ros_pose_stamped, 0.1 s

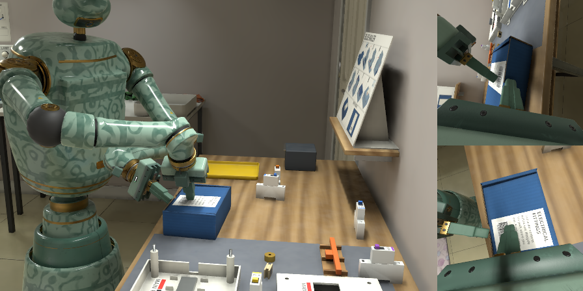R 537 -105 81, -11 46 -88, 97 26 1, 0. L 473 -113 59, 91 -13 -40, -40 -4 -91, 0. Base. Camera 1150 -1162 533, -43 86 -25, 89 45 1
right_pose: {position: {x: 0.5368, y: -0.1054, z: 0.0808}, orientation: {x: -0.589, y: -0.770, z: -0.153, w: 0.191}}
right_gripper: {position: 0.0000}
left_pose: {position: {x: 0.4734, y: -0.1126, z: 0.0593}, orientation: {x: -0.578, y: 0.603, z: -0.434, w: 0.338}}
left_gripper: {position: 0.0000}
base: {forward: 0.0000, left: 0.0000, turn_left: 0.000}

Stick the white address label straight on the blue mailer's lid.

right_pose: {position: {x: 0.5152, y: -0.1107, z: 0.0773}, orientation: {x: -0.589, y: -0.770, z: -0.148, w: 0.194}}
left_pose: {position: {x: 0.4746, y: -0.1127, z: 0.0588}, orientation: {x: -0.578, y: 0.603, z: -0.433, w: 0.338}}
base: {forward: 0.0000, left: 0.0002, turn_left: 0.000}
